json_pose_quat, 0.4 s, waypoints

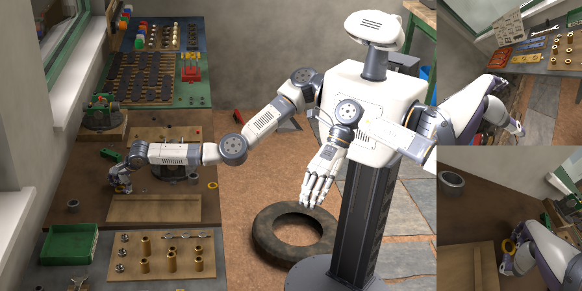R 578 -659 -4, 0 0 -100, 8 -100 0, 19, tips 17 23 107, 18 70 107, 6 44 68, -9 40 60, -21 40 54. L 475 74 302, 0 0 -100, -100 0 0, 96, tips 15 12 123, 21 -106 124, 4 -106 125, -13 -107 122, -28 -104 102. Base. Camera 1435 559 1085, -64 -56 -52, -66 75 1
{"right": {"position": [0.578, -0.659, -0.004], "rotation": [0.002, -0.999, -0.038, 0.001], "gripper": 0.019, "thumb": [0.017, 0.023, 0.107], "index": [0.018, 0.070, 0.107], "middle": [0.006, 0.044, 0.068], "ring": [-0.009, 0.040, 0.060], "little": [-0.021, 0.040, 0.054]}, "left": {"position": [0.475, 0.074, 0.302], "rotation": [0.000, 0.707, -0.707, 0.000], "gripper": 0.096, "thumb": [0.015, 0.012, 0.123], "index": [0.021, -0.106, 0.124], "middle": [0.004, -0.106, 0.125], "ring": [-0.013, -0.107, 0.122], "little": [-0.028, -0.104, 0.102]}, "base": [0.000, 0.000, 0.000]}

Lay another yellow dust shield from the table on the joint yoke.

{"right": {"position": [0.575, -0.659, 0.013], "rotation": [0.003, -0.999, -0.036, 0.001], "gripper": 0.004, "thumb": [0.018, 0.038, 0.101], "index": [0.020, 0.054, 0.101], "middle": [0.006, 0.044, 0.064], "ring": [-0.009, 0.041, 0.057], "little": [-0.021, 0.041, 0.052]}, "left": {"position": [0.476, 0.073, 0.302]}}
